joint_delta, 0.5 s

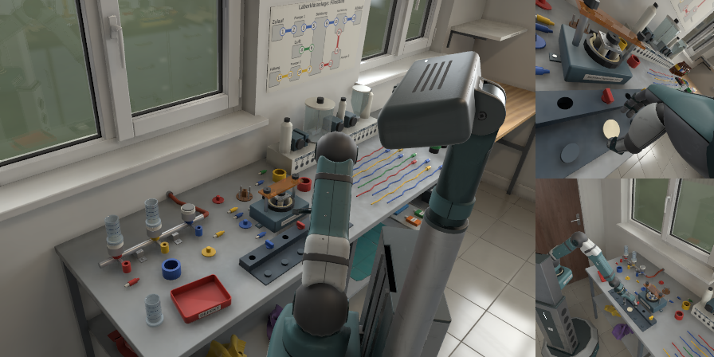R joints 90 45 103 -5 0, 72 -599 61, 0 0 -100, -1 -100 0, 53, tips 15 13 124, 21 80 126, 4 81 125. Torso joints 653. Base. Camera 115 641 1025, 9 -85 -53, -99 -14 5

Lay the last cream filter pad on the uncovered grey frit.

R503515495489497501t500500500m500500500
